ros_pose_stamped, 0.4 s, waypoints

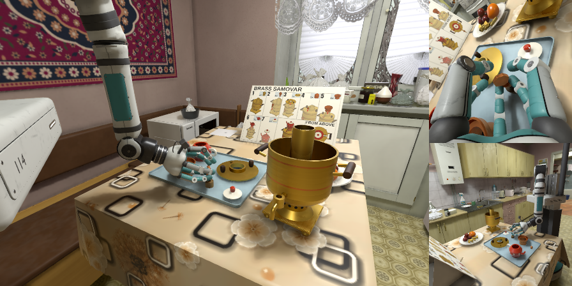R 517 236 817, 85 -29 -43, -40 15 -90, 36, tips 0 -33 146, 31 -10 146, 16 16 152, -14 16 151, -31 -10 146. Base. Camera 249 -301 1135, 45 82 -35, 87 -49 -3
pose: {position: {x: 0.5170, y: 0.2363, z: 0.8168}, orientation: {x: -0.488, y: 0.691, z: -0.431, w: 0.315}}
gripper: {position: 0.0358}
thumb: {thumb_x: 0.0000, thumb_y: -0.0333, thumb_z: 0.1464}
index: {index_x: 0.0312, index_y: -0.0102, index_z: 0.1463}
middle: {middle_x: 0.0159, middle_y: 0.0164, middle_z: 0.1517}
ring: {ring_x: -0.0145, ring_y: 0.0161, ring_z: 0.1515}
little: {little_x: -0.0314, little_y: -0.0102, little_z: 0.1462}
base: {forward: 0.0000, left: 0.0000, turn_left: 0.000}

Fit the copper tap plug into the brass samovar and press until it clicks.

pose: {position: {x: 0.5175, y: 0.2357, z: 0.8059}, orientation: {x: -0.488, y: 0.691, z: -0.431, w: 0.314}}
gripper: {position: 0.0212}
thumb: {thumb_x: 0.0000, thumb_y: -0.0334, thumb_z: 0.1464}
index: {index_x: 0.0313, index_y: -0.0105, index_z: 0.1462}
middle: {middle_x: 0.0083, middle_y: 0.0145, middle_z: 0.1495}
ring: {ring_x: -0.0069, ring_y: 0.0150, ring_z: 0.1496}
little: {little_x: -0.0317, little_y: -0.0103, little_z: 0.1463}
base: {forward: 0.0000, left: -0.0002, turn_left: 0.000}
